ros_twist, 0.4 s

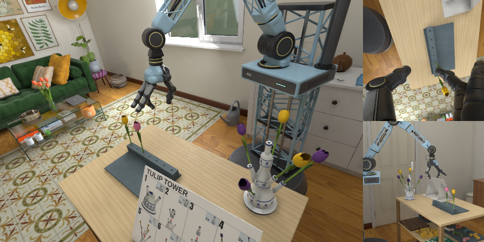R 711 -82 353, 9 4 -99, 99 6 9, 61, tips 0 -44 176, 30 122 160, 0 41 178, -30 120 161. Base. Camera 998 709 776, -37 -76 -54, -86 50 -11

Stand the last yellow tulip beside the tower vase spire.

twist: {linear: {x: 0.144, y: -0.177, z: -0.042}, angular: {x: -0.02, y: 0.08, z: -0.02}}
gripper: {position: 0.062}
thumb: {thumb_x: 0.000, thumb_y: 0.000, thumb_z: 0.000}
index: {index_x: 0.000, index_y: 0.000, index_z: 0.000}
middle: {middle_x: 0.000, middle_y: 0.000, middle_z: 0.000}
ring: {ring_x: 0.000, ring_y: -0.003, ring_z: 0.003}
cmd_vel: {linear: {x: 0.000, y: 0.000}, angular: {z: 0.000}}
